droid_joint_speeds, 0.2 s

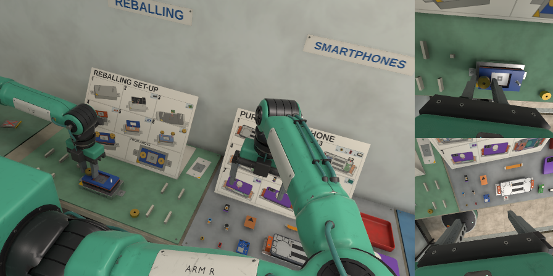R joints 9 114 0 115 116 -88 23, 417 -489 256, 0 0 -100, 0 -100 0, 110. L joints 86 26 -92 117 -95 88 85, 450 37 56, 0 0 -100, -12 -99 0, 35. Torso joints 603. Base. Camera -125 -486 793, 76 19 -61, 32 -94 11

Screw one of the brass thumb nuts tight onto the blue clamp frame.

[0.00, 0.01, 0.01, -0.01, 0.01, -0.01, 0.00, 0.00, 0.00, -0.01, 0.02, 0.00, 0.00, 0.02, 2.25, 0.68, -0.005, 0.000, 0.000, 0.00]
